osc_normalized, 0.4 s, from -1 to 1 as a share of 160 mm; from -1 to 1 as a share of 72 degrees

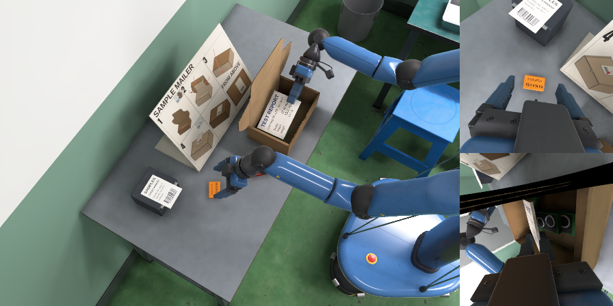R 631 -42 889, 0 79 -61, 0 -61 -79, 16. L 703 351 875, 53 32 -79, 52 -86 0, 86. Base. Camera 375 766 2180, 24 -36 -90, -87 -50 -3

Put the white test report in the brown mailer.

[-0.002, -0.039, -0.097, -0.194, -0.001, 0.000, 0.51, 0.000, 0.000, 0.000, 0.000, 0.000, 0.000, -0.84, 0.000, 0.000, 0.000]
